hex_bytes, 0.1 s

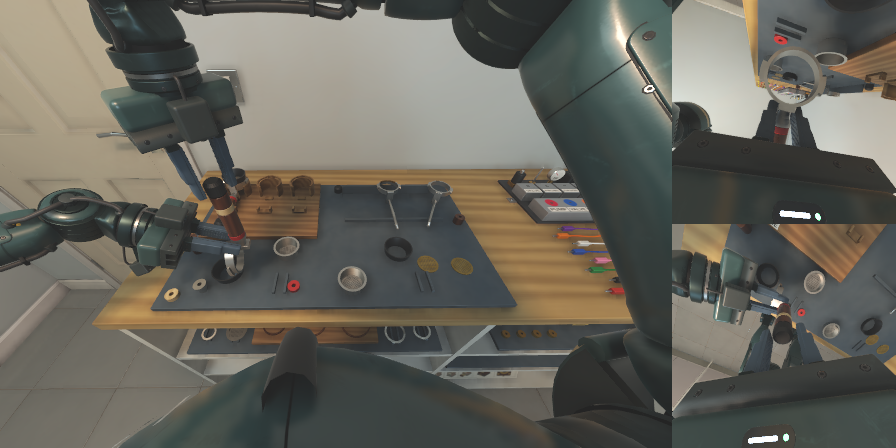R -171 178 264, -2 100 3, 70 -1 72, 34. L -183 307 267, 89 43 13, -14 -1 99, 20. Base. Camera 457, 0 70 72, 100 0 0

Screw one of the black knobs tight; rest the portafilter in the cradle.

8008008007F87FD554B10800800800800800800FFF800800800
